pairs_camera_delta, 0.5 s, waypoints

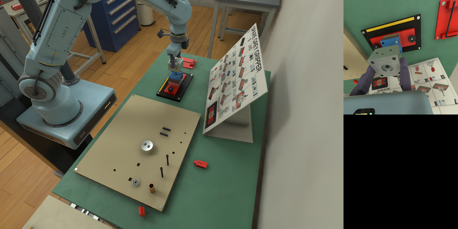R 28 -254 837, 2 64 77, 39 -71 58, 54. Base. Camera 602, -2 -64 -77

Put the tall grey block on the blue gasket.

position x=+1 y=+20 z=+23 rotation rx=+0.2 ry=+0.0 rz=+0.5 grip=-10 | base forward=+0 left=+0 turn_left=+0.0
